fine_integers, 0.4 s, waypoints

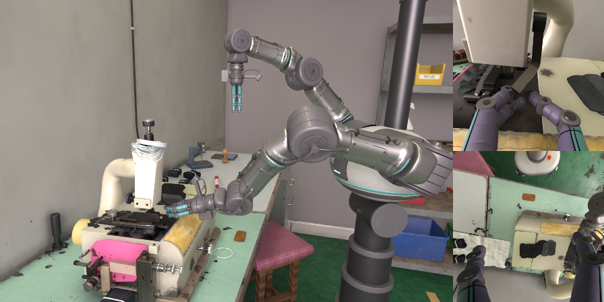R 377 -106 393, 0 0 -100, 0 100 0, 83, tips 0 -50 96, 8 49 97, -8 49 97. L 535 71 164, 94 -21 -26, -21 -98 0, 2, tips 0 6 95, 8 -8 97, -8 -7 96. Camera 425 767 466, -3 -97 -22, -100 2 2
37719,-10584,39309,0,-31405,3,8320,0,-4983,9610,760,4898,9687,-760,4898,9687,53543,7106,16390,23809,-2553,18210,185,0,573,9503,760,-819,9657,-760,-664,9599

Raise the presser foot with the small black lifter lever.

37667,-10592,39325,1,-31413,1,8320,0,-4982,9610,760,4898,9687,-760,4898,9687,51574,7467,18608,23802,-2559,18232,414,0,785,9573,760,-780,9657,-760,-780,9657
